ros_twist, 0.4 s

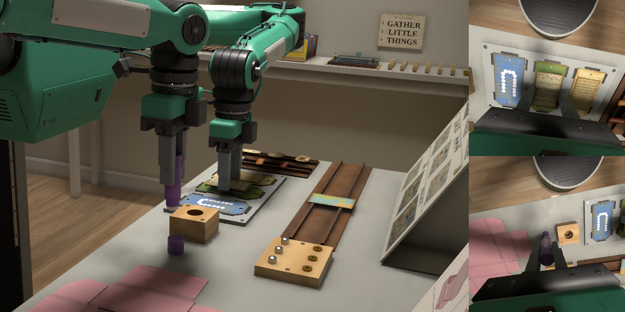R 469 -257 116, 0 0 -100, 1 100 0, 23. L 468 0 27, 0 0 -100, 1 100 0, 49. Base. Camera 814 -1004 393, -31 91 -29, 94 33 5

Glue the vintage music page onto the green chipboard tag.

right_twist: {linear: {x: 0.000, y: 0.000, z: 0.000}, angular: {x: 0.00, y: 0.00, z: 0.00}}
right_gripper: {position: 0.012}
left_twist: {linear: {x: -0.001, y: 0.001, z: -0.016}, angular: {x: 0.00, y: 0.00, z: 0.00}}
left_gripper: {position: 0.041}
cmd_vel: {linear: {x: 0.000, y: 0.000}, angular: {z: 0.000}}
